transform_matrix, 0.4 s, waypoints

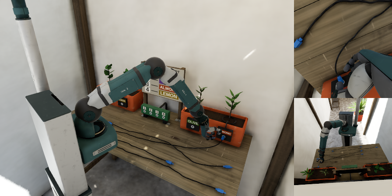R 679 -302 107, 67 -63 -39, -6 48 -88, 19, tips 17 23 106, 17 71 107, 6 44 74. Base. Camera -237 -739 847, 58 67 -46, 75 -66 -1
matrix: -0.738 -0.064 0.672 0.679 -0.615 0.475 -0.629 -0.302 -0.279 -0.877 -0.390 0.107; gripper: 0.019; thumb: 0.017 0.023 0.106; index: 0.017 0.071 0.107; middle: 0.006 0.044 0.074
base: 0.000 0.000 0.000

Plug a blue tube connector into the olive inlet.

matrix: -0.821 0.311 0.478 0.662 -0.231 0.586 -0.777 -0.327 -0.522 -0.748 -0.410 0.106; index: 0.017 0.071 0.108
